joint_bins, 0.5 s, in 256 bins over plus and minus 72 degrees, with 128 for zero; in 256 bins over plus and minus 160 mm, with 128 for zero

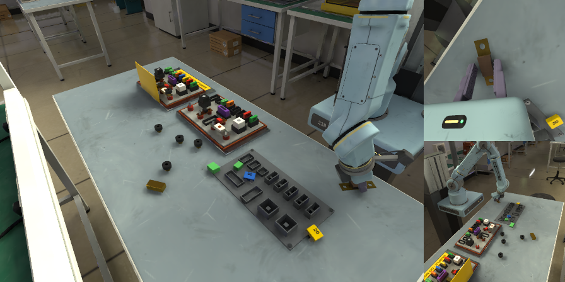R joints -15 38 8 128 20 37 17, 361 188 18, -35 23 -91, 54 84 0, 32. Torso joints 491. Base. Camera 871 320 533, -41 -64 -65, -81 58 -6

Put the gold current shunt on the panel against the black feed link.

129 128 128 129 128 127 127 0 128 128 128 128
